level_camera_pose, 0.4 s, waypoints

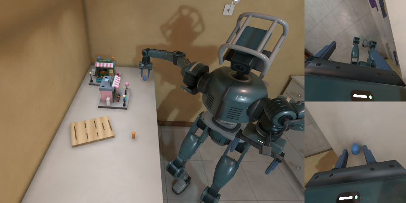R -2 798 1414, -1 100 1, -100 -1 6, 46. L 371 514 391, 0 100 0, -73 0 68, 110. Base. Camera 1624, 5 60 80, 100 -7 0
R499700603499600501400499506046 L593628348500600500427500568110 B500500500

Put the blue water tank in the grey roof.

R499704603 B501500500
